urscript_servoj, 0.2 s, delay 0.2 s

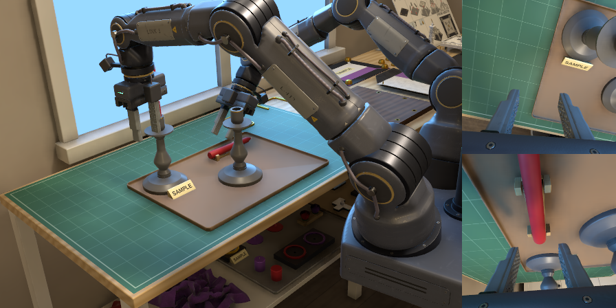R joints 4 60 3 61 21 56 84, 647 -88 72, 10 63 -77, -99 16 0, 46. L joints -3 44 0 57 -20 81 7, 600 236 206, -1 -1 -100, 0 -100 1, 46. Torso joints 493. Base. Camera -233 1010 668, 56 -71 -43, -80 -59 -5
servoj([0.0682, 1.0490, 0.0453, 1.0560, 0.3700, 0.9746, 1.4680]) # right
rq_move(149) # right
servoj([-0.0537, 0.7594, 0.0036, 0.9955, -0.3486, 1.4212, 0.1154]) # left
rq_move(148) # left
set_torso([0.493])
set_base([0.000, 0.000, 0.0000])

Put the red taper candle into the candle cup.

servoj([0.0925, 1.1118, 0.0519, 1.0534, 0.3769, 0.9263, 1.4236]) # right
rq_move(176) # right
set_base([0.000, 0.000, 0.0001])
